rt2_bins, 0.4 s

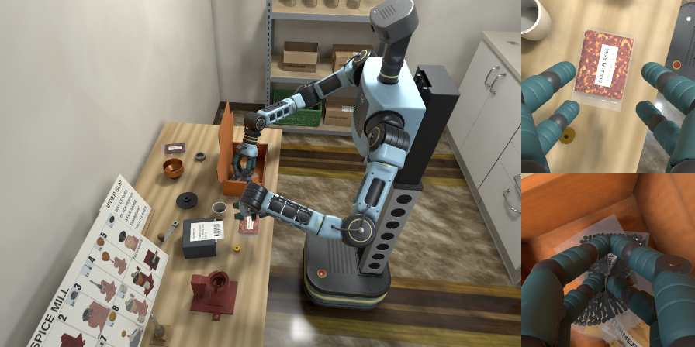R 544 45 859, 21 50 -84, 92 -39 0, 0, tips 19 -3 132, 19 7 133, -19 6 129, -19 -10 133. L 475 288 915, 10 -46 -88, -97 -23 1, 50, tips 19 34 131, 19 -33 131, -19 -33 131, -19 33 131. Base. Camera 375 1048 1862, 6 -71 -70, -100 -9 0

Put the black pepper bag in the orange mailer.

0 128 128 124 128 128 128 255 128 128 128 128 128 128 128 128 128 128 128 128 128 128 128 128 128 127 138 128 128 128 128 128 128 128 128 128 128 128 128 128 128 128
